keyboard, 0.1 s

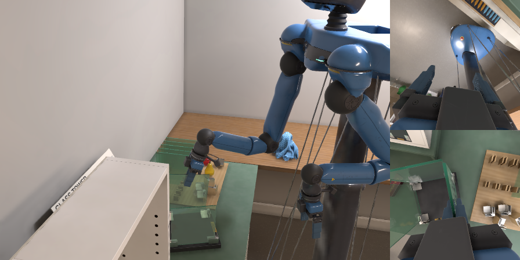R -17 869 1418, -33 94 -5, -15 0 99, 9. L 441 883 1150, 12 99 2, -14 0 99, 94. Base. Camera 1060, 1 40 92, 100 -2 0

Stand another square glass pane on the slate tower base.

R> f2 x9
